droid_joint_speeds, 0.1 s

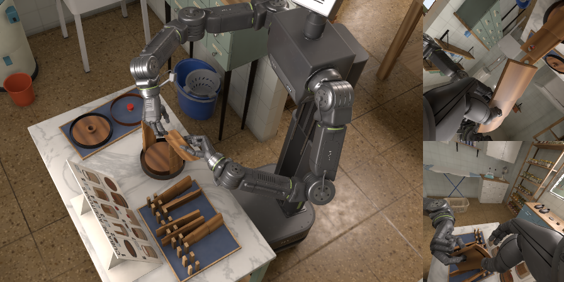R joints 91 10 -80 56 112 -71 -7, 581 63 470, -37 14 -92, 52 85 -8, 33, tips 12 16 105, 20 62 105, 5 62 105, -8 33 55, -18 33 50. L joints 14 35 -21 106 117 -40 -161, 529 91 381, 87 -49 2, 50 87 -6, 4, tips 13 -32 104, 20 -48 106, 6 -48 105, -9 -36 47, -18 -35 43. Torso joints 923. Base. Camera 836 906 1637, -26 -52 -82, -92 38 6

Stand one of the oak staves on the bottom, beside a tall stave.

[-0.07, 0.03, -0.10, 0.29, -0.21, 0.19, 0.09, 0.69, 0.000, 0.017, 0.001, 0.000, -0.024, 0.000, 0.000, -0.024, 0.000, 0.000, 0.000, 0.000, 0.000, 0.000, 0.000, 0.00, 0.00, 0.00, 0.00, 0.00, 0.00, 0.00, 1.00, 0.000, 0.000, 0.000, 0.000, 0.000, 0.000, 0.000, 0.000, 0.000, 0.000, 0.000, 0.000, 0.000, 0.000, 0.000, 0.000, 0.000, 0.000, 0.00]
